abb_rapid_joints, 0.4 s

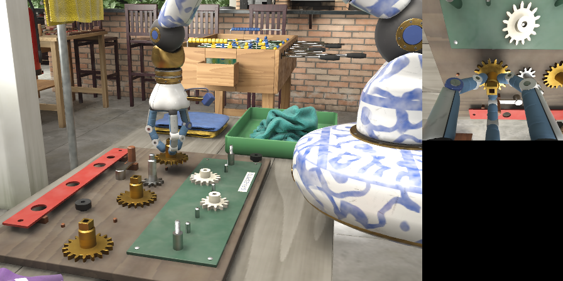R joints 7 44 -12 100 13 37 -87, 522 -131 77, 0 -1 -100, 48 88 0, 20, tips 0 -19 146, 15 9 146, -15 9 146. Torso joints 568. Base. Camera 170 784 397, 26 -92 -30, -96 -27 0
MoveAbsJ [6.8,44.1,-11.9,100.2,13.3,36.9,-87.4], vmax, fine, tool0;
g_MoveTo 20.2;
Set_thumb [0.0,-19.1,146.1];
Set_index [15.1,8.8,146.0];
Set_middle [-15.2,9.0,146.3];
Set_torso [568.4];
Set_base [0.0,0.0,0.0];

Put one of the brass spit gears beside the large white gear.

MoveAbsJ [10.3,32.7,-11.8,119.0,13.4,29.5,-97.9], vmax, fine, tool0;
g_MoveTo 5.0;
Set_thumb [0.0,-1.0,136.1];
Set_index [-6.9,-4.2,132.0];
Set_middle [7.8,-6.0,131.3];
